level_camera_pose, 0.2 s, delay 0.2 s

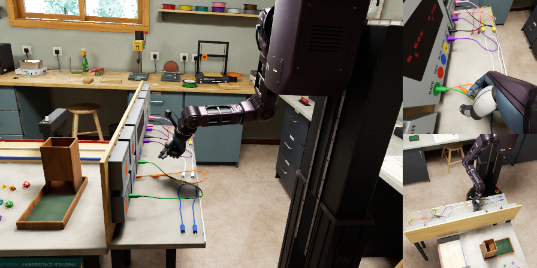R -117 497 985, -64 70 -31, 20 54 81, 11, tips 13 22 104, 13 56 105, 5 36 62, -8 34 55, -18 33 50. Base. Camera 611, 2 38 93, 100 -6 0
R471624496436570469520554581011t500500500i500500500m500500500r500500500l500500500 B500500500

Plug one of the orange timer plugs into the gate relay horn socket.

R469631510439576477539555574011
